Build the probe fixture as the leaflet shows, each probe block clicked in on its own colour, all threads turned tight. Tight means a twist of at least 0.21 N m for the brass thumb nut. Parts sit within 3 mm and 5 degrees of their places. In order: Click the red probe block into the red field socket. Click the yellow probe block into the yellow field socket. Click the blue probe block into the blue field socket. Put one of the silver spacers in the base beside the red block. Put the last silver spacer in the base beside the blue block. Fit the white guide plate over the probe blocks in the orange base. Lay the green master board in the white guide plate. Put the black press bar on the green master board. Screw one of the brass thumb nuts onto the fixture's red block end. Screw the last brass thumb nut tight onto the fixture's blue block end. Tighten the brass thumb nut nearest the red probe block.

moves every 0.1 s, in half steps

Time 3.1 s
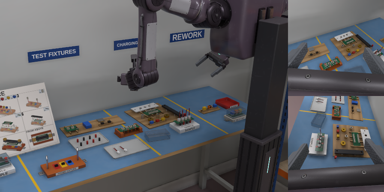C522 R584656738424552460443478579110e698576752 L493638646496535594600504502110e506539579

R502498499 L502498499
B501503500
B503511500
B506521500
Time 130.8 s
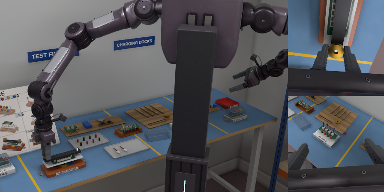C522 R610656688424552539532478592110e687576603 L404707594500600500550500413029e435590642

L500500500500604500500e501500502
L500500500502602499510
L500500500500588500508
L502500499500568500500
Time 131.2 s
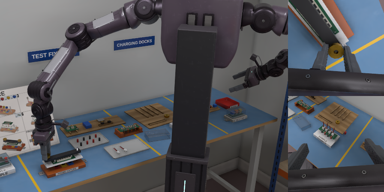C522 R610656688424552539532478592110e687576603 L404707594501600500481500402029e435590643

L502500499502538499500
L502500499500512500500
L501498498500502500500
hold
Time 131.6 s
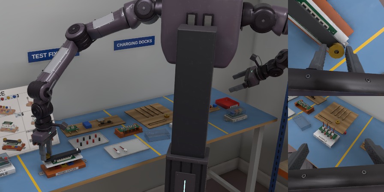C522 R610656688424552539532478592110e687576603 L404707594501600500470500405037e435591643

hold
hold
L500500500500472500500
L500500500500442500500
L499498498500418500500
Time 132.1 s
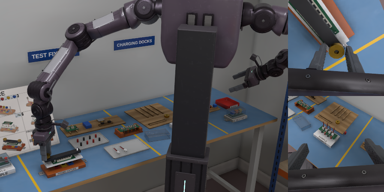C522 R610656688424552539532478592110e687576603 L404707595501600500492500400037e435590642

L501498496498402501500
L501500498498396501500
L502500499500396500500
L502498499500396500500
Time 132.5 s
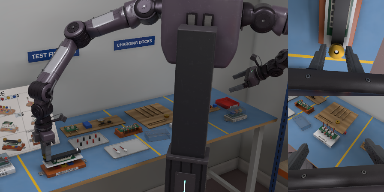C522 R610656688424552539532478592110e687576603 L404707594501600500564499423037e434588641

L502498499500396500500
L501498498500396500500
L499500498498394501500
L500500500498394501500
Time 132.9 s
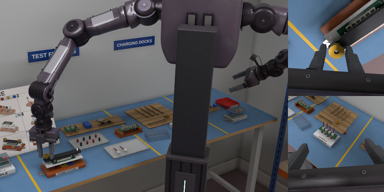C522 R610656688424552539532478592110e687576603 L404707594501600500600499493037e433586639

L502498499500394500500
L501498498500396500500
L501500498498396501500e500498500
L502500499498396501500
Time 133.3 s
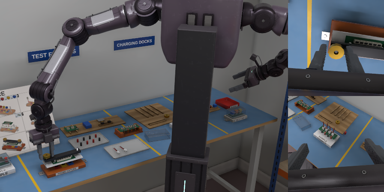C522 R610656688424552539532478592110e687576603 L404707594501600500574500567037e433584638

L500498500501396502500
L499498498501396502500
L501500498500394500500
L502500499500394500500
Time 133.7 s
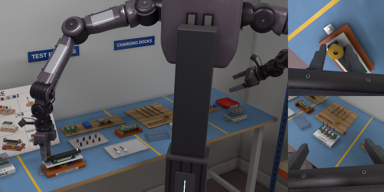C522 R610656688424552539532478592110e687576603 L404707594501600500503500600037e433583637

L502498499498396501500
L502498499498396501500
L500498500500396500500
L499500498500396500500
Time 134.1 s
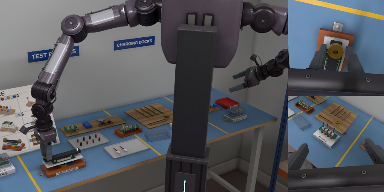C522 R610656688424552539532478592110e687576603 L404707595500600500430500571037e432581635

L499500498500396500500
L501498498500394500500e501502502
L502498499500394500500
L501500502500394500500
